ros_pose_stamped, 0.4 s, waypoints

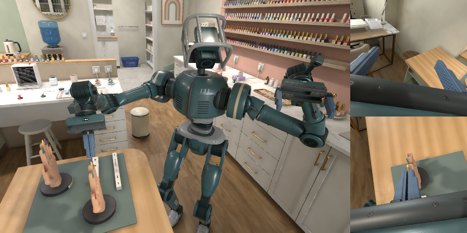R 636 -122 256, 40 45 -80, 73 -68 -1, 1. L 378 423 444, 97 11 -23, 10 -99 -2, 110. Base. Camera 957 333 652, -79 -40 -46, -47 88 3
right_pose: {position: {x: 0.6361, y: -0.1223, z: 0.2558}, orientation: {x: -0.870, y: -0.378, z: -0.289, w: 0.132}}
right_gripper: {position: 0.0014}
left_pose: {position: {x: 0.3776, y: 0.4232, z: 0.4436}, orientation: {x: -0.783, y: -0.034, z: -0.620, w: 0.041}}
left_gripper: {position: 0.1100}
base: {forward: 0.0000, left: 0.0000, turn_left: 0.000}

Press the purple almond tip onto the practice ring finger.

right_pose: {position: {x: 0.6363, y: -0.1226, z: 0.2394}, orientation: {x: -0.868, y: -0.383, z: -0.289, w: 0.128}}
right_gripper: {position: 0.0002}
left_pose: {position: {x: 0.3776, y: 0.4231, z: 0.4436}, orientation: {x: -0.783, y: -0.034, z: -0.620, w: 0.041}}
base: {forward: -0.0002, left: -0.0002, turn_left: -0.001}
